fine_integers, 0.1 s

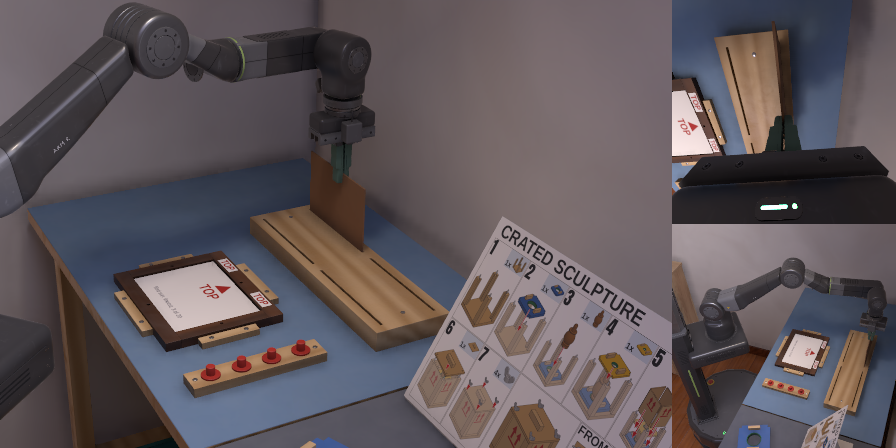R 691 -398 152, 0 0 -100, 75 -66 0, 2. Base. Camera -983 -976 905, 85 30 -43, 34 -94 3
69143,-39773,15185,28584,12991,-55,191,0,0,0

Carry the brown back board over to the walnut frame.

69099,-39785,15441,28582,12985,-53,24,-21,4,0
